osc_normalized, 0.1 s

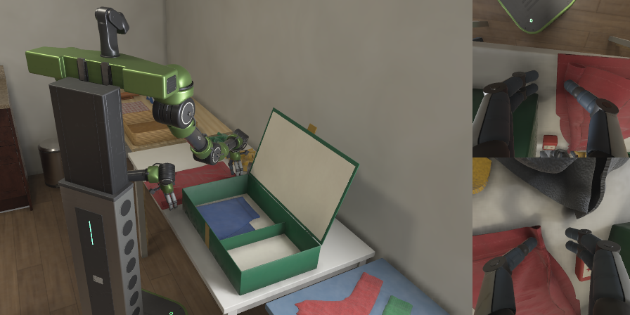R 685 -244 38, -12 -15 -98, -63 -76 19, 44, tips 0 -31 145, 12 30 147, -12 30 147. L 294 -65 31, 13 -10 -99, 64 77 1, 40, tips 0 29 145, 12 -28 146, -12 -28 147. Base. Camera -1142 -938 1185, 82 31 -47, 38 -92 5

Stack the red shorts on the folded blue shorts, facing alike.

[-0.016, -0.019, 0.001, 0.000, 0.000, 0.000, 0.30, 0.000, 0.000, 0.000, 0.000, 0.000, 0.000, 0.000, 0.000, 0.000, -0.011, -0.012, -0.001, 0.001, -0.015, 0.001, 0.37, 0.000, 0.000, 0.000, 0.000, 0.000, 0.000, 0.000, 0.000, 0.000, 0.000, 0.000, 0.000]
